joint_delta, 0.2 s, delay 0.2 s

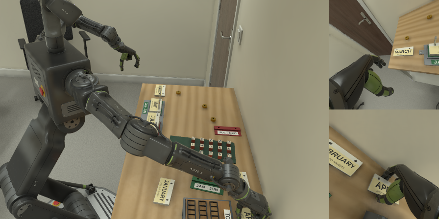R joints 96 89 -126 53 115 -30 -9, 350 -778 14, 0 -1 -100, 81 -58 0, 52, tips 14 10 124, 23 77 125, 6 77 125, -10 40 63, -21 39 56. L joints 109 58 -109 128 61 -70 77, 448 200 145, -1 0 -100, -100 0 1, 73, tips 15 -3 124, 24 -91 125, 7 -91 125, -10 -40 66, -21 -39 60. Torso joints 419. Base. Camera -298 -1143 880, 50 67 -55, 82 -58 3

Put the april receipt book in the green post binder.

R561552608562312386585485t501516498i499493500m500492499r500500496l500500497 L500503500501500501499500t500500500i500500500m500500500r500500500l500500500
